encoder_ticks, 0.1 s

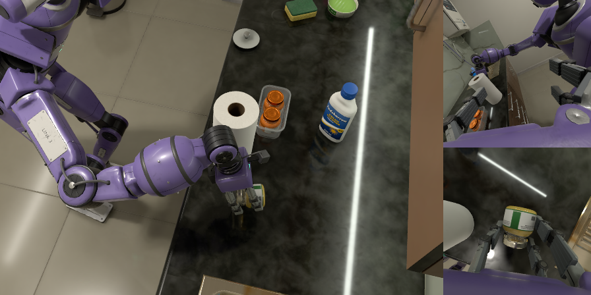R joints 89 59 -34 83 -114 94 10, 746 -230 92, 32 5 -95, 40 -91 8, 59. L joints 35 58 56 131 -38 88 -30, 317 207 334, 9 -96 -26, -98 -3 -21, 128. Torso joints 392. Camera 825 -769 1242, -14 49 -86, 94 35 4
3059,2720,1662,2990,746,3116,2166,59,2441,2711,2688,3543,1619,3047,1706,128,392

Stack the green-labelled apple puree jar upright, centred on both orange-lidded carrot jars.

3110,2704,1642,2950,741,3112,2062,47,2441,2711,2688,3543,1619,3047,1706,128,392
